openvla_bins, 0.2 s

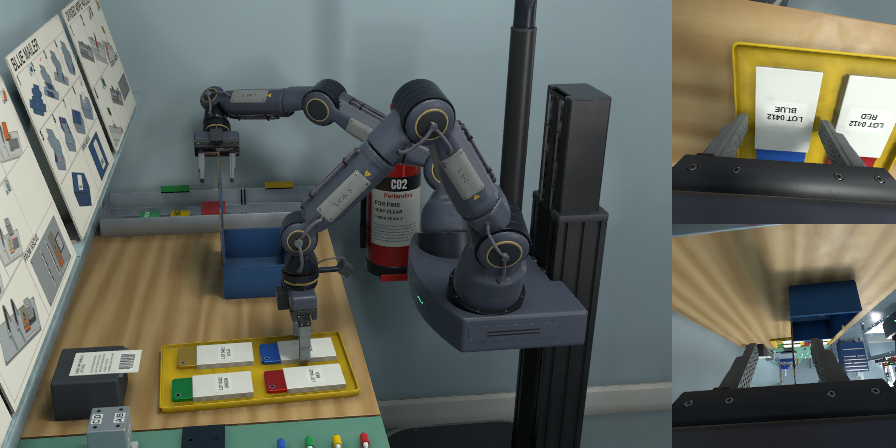R -292 -116 2157, 7 87 -48, 99 -2 10, 62. L -66 224 1679, 0 93 37, 17 37 -91, 84. Base. Camera 1641, 0 -93 -37

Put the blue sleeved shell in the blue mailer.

128 128 128 128 128 128 143 128 135 131 128 128 128 194 128 128 128
